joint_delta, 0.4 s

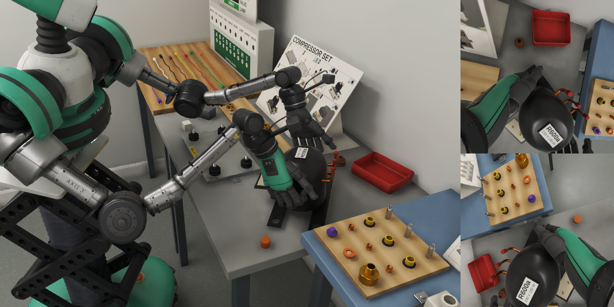R joints 53 6 -35 88 15 -93 147, 652 -11 913, 59 61 -53, 9 -71 -70, 0, tips 65 96 80, 24 81 104, 5 87 111, -14 84 105, -31 68 91. L joints 60 13 -23 73 39 -92 100, 669 87 915, 11 -81 -57, -39 -57 73, 0, tips 64 -95 80, 23 -80 105, 4 -86 110, -13 -83 106, -31 -69 91. Torso joints 218. Base. Camera 600 -788 1485, -14 83 -55, 99 16 -1

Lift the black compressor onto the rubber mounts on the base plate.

R511487502507503494509500t500501500m500485498r502474490l500500500 L511503480518521500525500t500499500i500500500m502517497r501521493 T502 B500500500
